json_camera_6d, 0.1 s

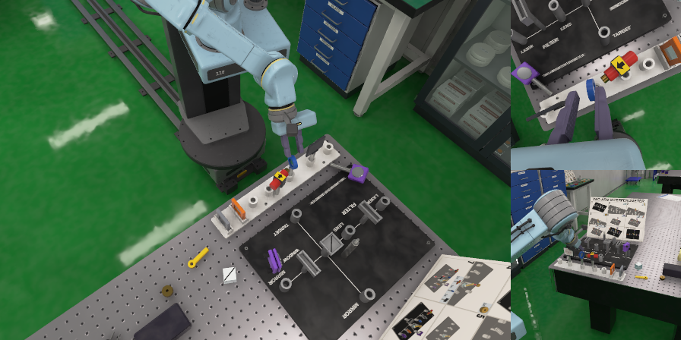R 86 -47 874, 21 89 40, -92 32 -23, 24. Camera 860, 3 -50 -87
{"arm": {"position": [0.086, -0.047, 0.874], "rotation": [0.333, 0.325, -0.885, -0.920, 0.318, -0.229], "gripper": 0.024}}

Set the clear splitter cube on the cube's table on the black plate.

{"arm": {"position": [0.067, -0.030, 0.853], "rotation": [0.316, 0.342, -0.885, -0.930, 0.298, -0.217], "gripper": 0.024}}
